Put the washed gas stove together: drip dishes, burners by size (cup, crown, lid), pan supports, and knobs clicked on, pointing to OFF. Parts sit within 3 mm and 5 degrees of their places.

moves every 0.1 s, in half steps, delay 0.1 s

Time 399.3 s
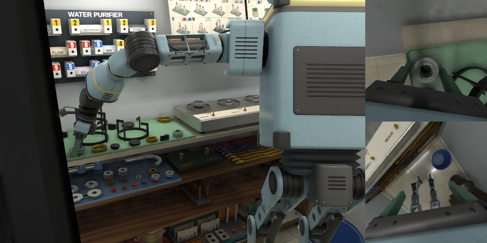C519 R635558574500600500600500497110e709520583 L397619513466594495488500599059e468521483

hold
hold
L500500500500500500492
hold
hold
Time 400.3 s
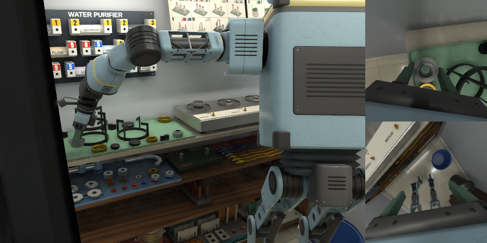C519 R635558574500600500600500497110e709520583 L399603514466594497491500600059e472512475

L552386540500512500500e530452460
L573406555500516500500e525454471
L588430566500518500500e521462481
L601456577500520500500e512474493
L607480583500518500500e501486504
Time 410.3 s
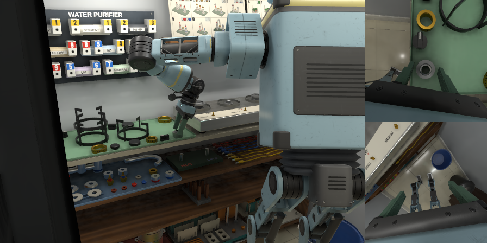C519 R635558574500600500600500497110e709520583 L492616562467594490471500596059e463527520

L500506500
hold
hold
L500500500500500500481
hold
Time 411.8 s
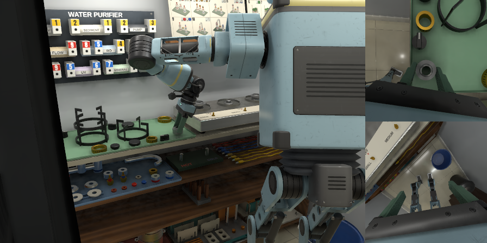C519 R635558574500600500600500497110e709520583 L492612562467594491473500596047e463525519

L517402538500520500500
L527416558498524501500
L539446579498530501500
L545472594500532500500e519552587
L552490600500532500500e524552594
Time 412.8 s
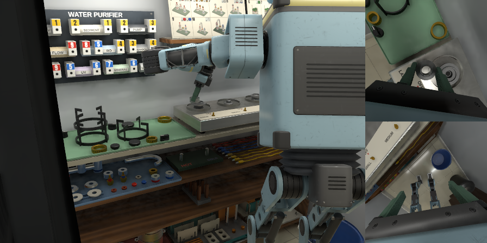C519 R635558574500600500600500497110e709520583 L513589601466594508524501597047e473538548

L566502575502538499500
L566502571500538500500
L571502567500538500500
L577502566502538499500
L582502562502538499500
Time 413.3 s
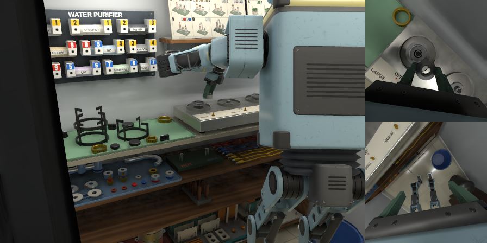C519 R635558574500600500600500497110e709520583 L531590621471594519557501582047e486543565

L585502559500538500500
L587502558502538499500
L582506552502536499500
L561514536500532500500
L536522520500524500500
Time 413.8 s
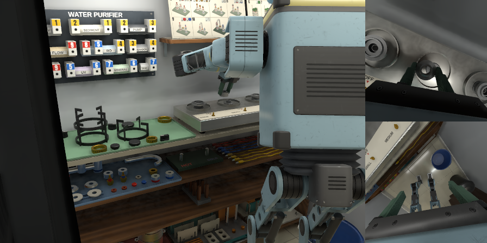C519 R635558574500600500600500497110e709520583 L553591637480594528582500557047e502545578

L514520509501516497500
L503512503
L500506500500502500500
hold
hold
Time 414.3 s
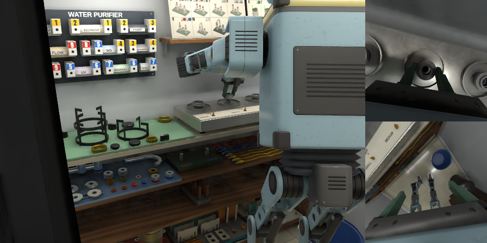C519 R635558574500600500600500497110e709520583 L558595640484594530589500546047e505546580

hold
hold
L500512496
L502524493
L500526496
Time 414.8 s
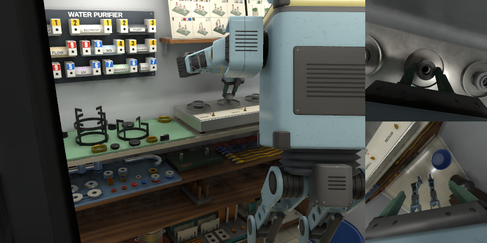C519 R635558574500600500600500497110e709520583 L559596640484594530589500546047e505546580

L500518500
L500512500
L500508500
L500504500
hold
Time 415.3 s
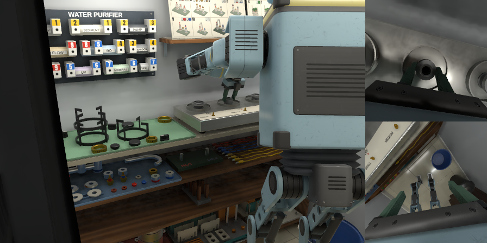C519 R635558574500600500600500497110e709520583 L559601640484594530589500546047e505548579

hold
hold
hold
L500502500500500500512
hold
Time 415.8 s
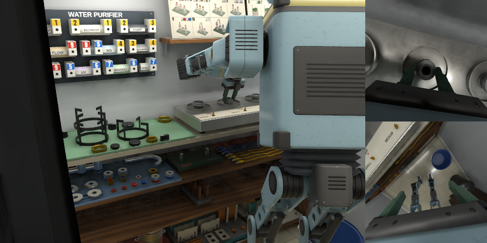C519 R635558574500600500600500497110e709521583 L559601640484594530589500546047e505548579

hold
hold
hold
hold
L497472493497492499500
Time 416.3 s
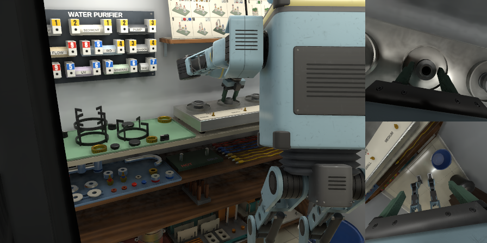C519 R635558574500600500600500497110e709520583 L559601640484594530589500546059e505549579

L491446478494482496500
L477438442494478496500
L461448406494480496500
L446464388494482496500
L438478387494482496503
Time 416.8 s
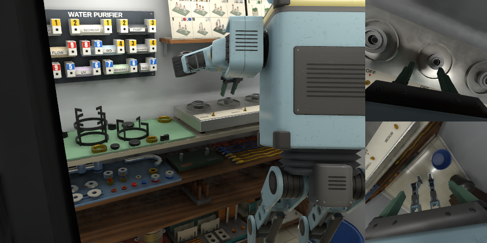C519 R635558574500600500600500497110e709521583 L553588625483596524581499559059e494544572

L445490410494474491500
L458498441495462487503
L466502462493452483500
L471502475495450481503
L472504479494450479500
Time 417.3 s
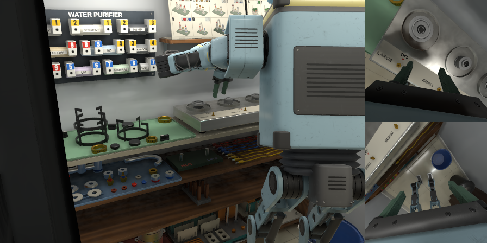C519 R635558574500600500600500497110e709521583 L541586607487598516561495579065e482543561

L473504480495450481504
L473504485496448480500
L472506489496448480503e470482456
L471506492496450480500
L469506493496450480504
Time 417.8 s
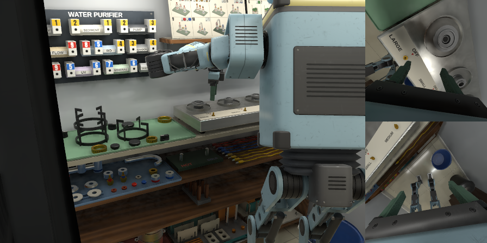C519 R635558574500600500600500497110e709520583 L534587602500600509515491598075e474540550

L468506495496450480500
L467506498496448480503
L466506500496448480500
L463506504496450480500
L451508511502450482500
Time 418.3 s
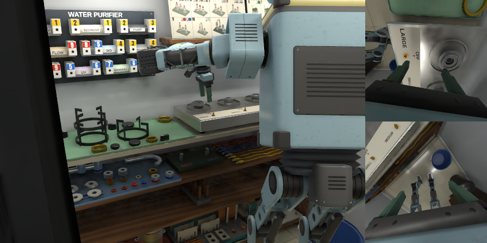C519 R635558574500600500600500497110e709520583 L525589601514598510466495594082e468535537

L438512518507448484500
L425512527512448487500
L417514535515450488500
L412516539515450488500
L413520541515448488500
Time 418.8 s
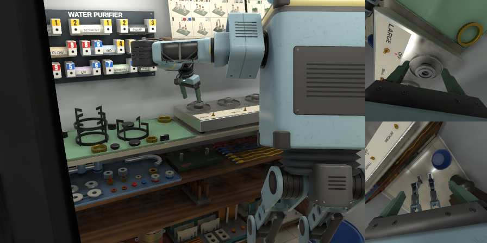C519 R635558574500600500600500497110e709520583 L505592608521594528423498564082e463525523

L417526535515448490500
L422536526515452490500
L427546516512466493500
L430558508507478497500
L444560500504488499500
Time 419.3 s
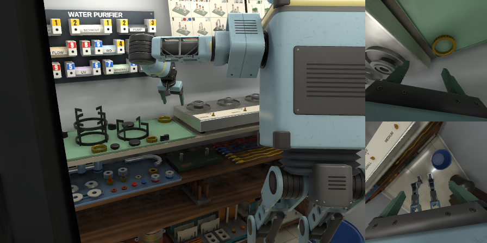C519 R635558574500600500600500497110e709520583 L483602615514587547404500528082e463524520

L460554492502492499500
L477536492
L490518495
L496506500
L499502498500498500500
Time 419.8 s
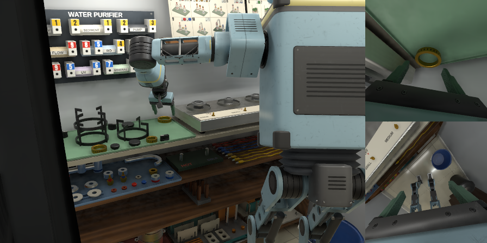C519 R635558574500600500600500497110e709520583 L476612614512587549403500523082e463526521

hold
L500500500
hold
hold
hold
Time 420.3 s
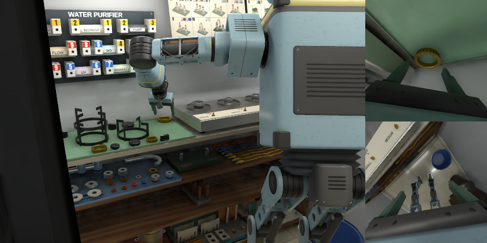C519 R635558574500600500600500497110e709520583 L476612614511587549402500522082e463526521

L501512508
L501524514
L503528512
L499524509501500502503
L498526507500502500500
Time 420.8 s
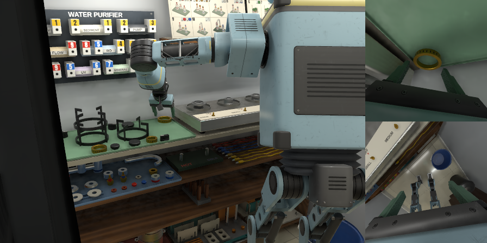C519 R635558573500600500600500497110e709520583 L476614615510586549402500522081e464529523

L498522507
hold
L501514508499502496481
hold
hold
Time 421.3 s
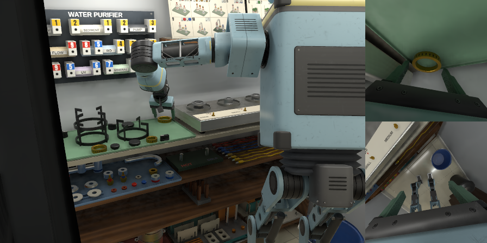C519 R635558573500600500600500497110e709520583 L475616615509586550402498521079e464530523

hold
L501500502
L501500502500502500493
L501500502500502500504
hold
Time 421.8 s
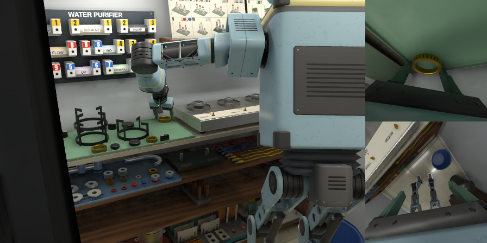C519 R635558574500600500600500497110e709520583 L476618616511587549403499522070e464531524

hold
hold
hold
L502474499
L507448497
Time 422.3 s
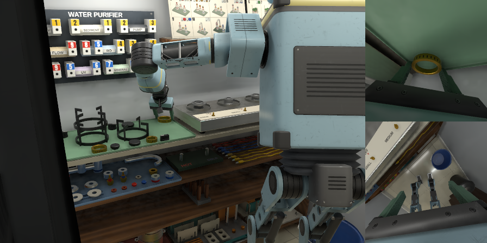C519 R635558574500600500600500497110e709520583 L476618616511587549403499523070e464531524

L524428484
L547422471499500498500
L565420479
L574426497
L579436516
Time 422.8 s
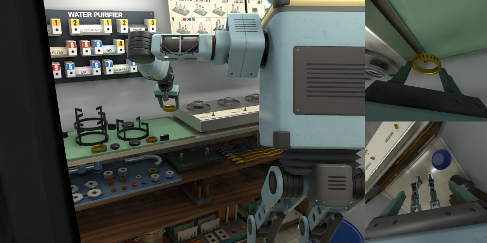C519 R635558574500600500600500497110e709520583 L485600612511587549403500523070e463521518

L581440526
L585440525
L585446520
L583470515e509536546
L575498511e512534547
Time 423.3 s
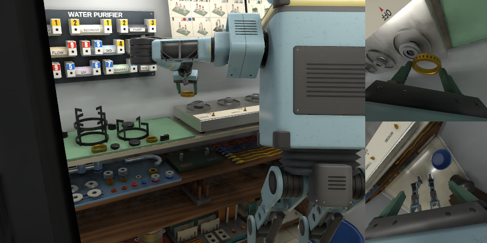C519 R635558574500600500600500497110e709521583 L509583618511587549403500522070e464529527

L548524507
L520542501
L504538499
L499520498
hold
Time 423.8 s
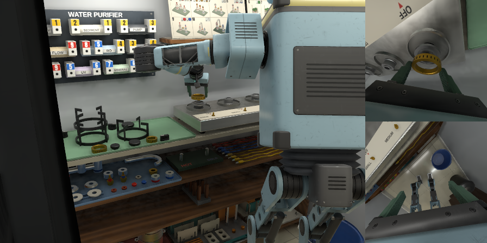C519 R635558574500600500600500497110e709521583 L518590619512587549403500523070e466533531

L500502500500498500500
hold
hold
hold
L503508497
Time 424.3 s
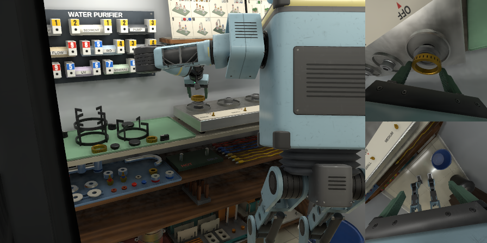C519 R635558574500600500600500497110e709521583 L518591619511586549402500522070e466534532

L504516494
L502516495
L501512497
L500508500
L500506500
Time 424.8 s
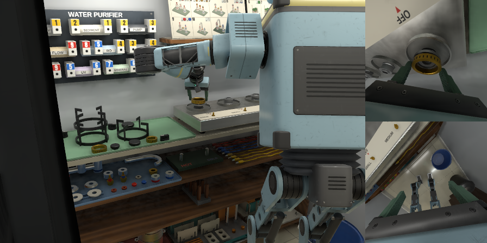C519 R635558574500600500600500497110e709521583 L518594618511587549402500522070e466535532

hold
L500502500
hold
hold
hold
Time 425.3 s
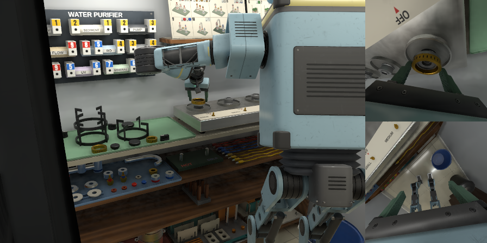C519 R635558574500600500600500497110e709521583 L518595618511586549402500522070e466535532

L500500500500500500500
hold
hold
hold
hold
